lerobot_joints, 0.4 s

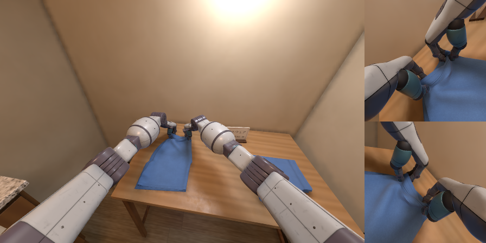R joints 72 12 -54 49 40 -50 12, 945 -48 23, -1 -1 -100, 95 31 -1, 0, tips 24 54 150, 32 73 154, 6 68 152. L joints 75 10 -48 37 51 -51 -13, 961 88 24, -5 3 -100, -88 47 6, 0, tips 24 -55 150, 31 -74 154, 6 -70 153. Torso joints 522. Base. Head 0 35. Camera 172 0 732, 81 0 -58, 0 -100 0
{"right_j1.pos": 72.2, "right_j2.pos": 12.0, "right_j3.pos": -53.9, "right_j4.pos": 49.0, "right_j5.pos": 40.2, "right_j6.pos": -50.1, "right_j7.pos": 12.0, "right_grip.pos": 0, "right_thumb_x.pos": 23.7, "right_thumb_y.pos": 53.7, "right_thumb_z.pos": 150.5, "right_index_x.pos": 31.6, "right_index_y.pos": 73.3, "right_index_z.pos": 154.4, "right_middle_x.pos": 5.7, "right_middle_y.pos": 68.0, "right_middle_z.pos": 152.5, "left_j1.pos": 75.3, "left_j2.pos": 9.7, "left_j3.pos": -48.1, "left_j4.pos": 37.2, "left_j5.pos": 51.0, "left_j6.pos": -51.1, "left_j7.pos": -12.5, "left_grip.pos": 0, "left_thumb_x.pos": 24.1, "left_thumb_y.pos": -54.7, "left_thumb_z.pos": 150.0, "left_index_x.pos": 30.9, "left_index_y.pos": -73.8, "left_index_z.pos": 154.4, "left_middle_x.pos": 5.8, "left_middle_y.pos": -69.9, "left_middle_z.pos": 152.7, "t1.pos": 521.6, "forward.pos": 0.0, "left.pos": 0.0, "turn_left.pos": 0.0, "pan.pos": 0.1, "tilt.pos": 35.5}

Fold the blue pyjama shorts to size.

{"right_j1.pos": 71.0, "right_j2.pos": 14.7, "right_j3.pos": -54.0, "right_j4.pos": 57.1, "right_j5.pos": 36.8, "right_j6.pos": -52.8, "right_j7.pos": 16.4, "right_grip.pos": 0, "right_thumb_x.pos": 25.4, "right_thumb_y.pos": 77.8, "right_thumb_z.pos": 139.3, "right_index_x.pos": 29.5, "right_index_y.pos": 51.8, "right_index_z.pos": 146.0, "right_middle_x.pos": 6.2, "right_middle_y.pos": 61.7, "right_middle_z.pos": 149.3, "left_j1.pos": 72.6, "left_j2.pos": 14.1, "left_j3.pos": -48.6, "left_j4.pos": 49.3, "left_j5.pos": 47.3, "left_j6.pos": -53.5, "left_j7.pos": -5.8, "left_grip.pos": 0, "left_thumb_x.pos": 25.1, "left_thumb_y.pos": -77.0, "left_thumb_z.pos": 139.6, "left_index_x.pos": 29.3, "left_index_y.pos": -51.3, "left_index_z.pos": 145.3, "left_middle_x.pos": 6.3, "left_middle_y.pos": -63.0, "left_middle_z.pos": 149.2, "t1.pos": 521.8, "forward.pos": 0.0, "left.pos": 0.0, "turn_left.pos": 0.0, "pan.pos": 0.1, "tilt.pos": 35.5}
